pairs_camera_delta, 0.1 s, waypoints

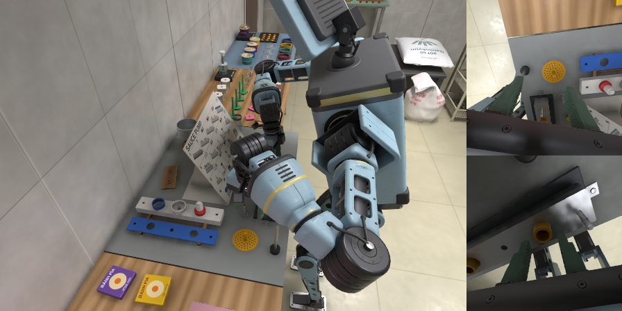R 178 6 1261, 20 81 55, 47 -57 67, 40. L 44 148 838, 3 76 64, -84 -33 43, 61. Base. Camera 916, -3 -77 -64

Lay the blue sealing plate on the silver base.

R: position x=-2 y=-44 z=-22 rotation rx=-0.3 ry=+0.3 rz=-0.3 | L: position x=-34 y=+12 z=+32 rotation rx=+0.3 ry=+8.0 rz=+6.7 grip=+12 | base forward=+0 left=+0 turn_left=+0.0
